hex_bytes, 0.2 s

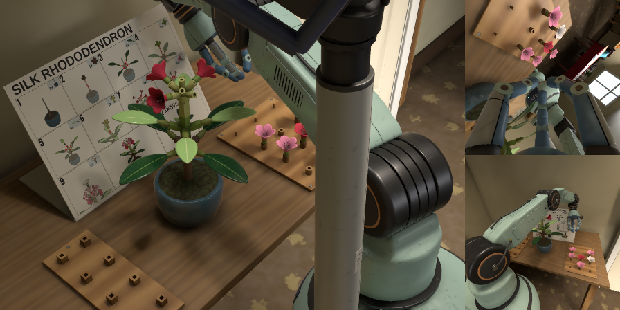R 15 822 1191, 65 68 -35, 61 -74 -28, 17, tips 0 -17 147, 14 8 146, -15 8 147. Base. Camera 1016, 0 66 75, 100 0 0

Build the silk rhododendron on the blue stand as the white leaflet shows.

96F789A747CD701918DFC800800800800800800800800800800800800
